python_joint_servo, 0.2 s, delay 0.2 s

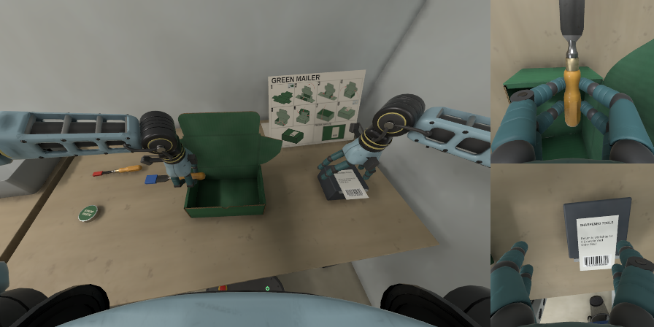R joints 121 74 -124 118 -87 80 -48, 426 -311 142, 7 0 -100, 0 -100 0, 112, tips 19 -66 131, 19 66 131, -19 66 131, -19 -66 131. L joints 114 52 -120 125 -94 70 74, 424 182 119, 17 2 -99, 98 5 17, 12, tips 19 14 130, 19 -14 131, -19 -16 131, -19 17 130. Torso joints 672. Base. Head 0 52. Camera 129 0 565, 61 0 -79, 0 -100 0
right.servo_j([2.110, 1.285, -2.158, 2.066, -1.521, 1.390, -0.832])
right.gripper.move(0.112)
right.move_thumb(0.019, -0.066, 0.131)
right.move_index(0.019, 0.066, 0.131)
right.move_middle(-0.019, 0.066, 0.131)
right.move_ring(-0.019, -0.066, 0.131)
left.servo_j([1.987, 0.911, -2.098, 2.175, -1.640, 1.229, 1.287])
left.gripper.move(0.012)
left.move_thumb(0.019, 0.014, 0.130)
left.move_index(0.019, -0.014, 0.131)
left.move_middle(-0.019, -0.016, 0.131)
left.move_ring(-0.019, 0.017, 0.130)
torso.move(0.672)
base.move(0.000, 0.000, 0.000)
head.move(-0.002, 0.907)

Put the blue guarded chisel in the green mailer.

right.servo_j([2.111, 1.287, -2.158, 2.067, -1.521, 1.390, -0.833])
right.move_ring(-0.019, -0.066, 0.130)
left.servo_j([1.924, 0.479, -2.012, 2.069, -1.762, 1.196, 1.664])
left.gripper.move(0.001)
left.move_thumb(0.019, -0.007, 0.120)
left.move_index(0.019, 0.017, 0.112)
left.move_middle(-0.019, 0.017, 0.112)
left.move_ring(-0.019, -0.016, 0.113)
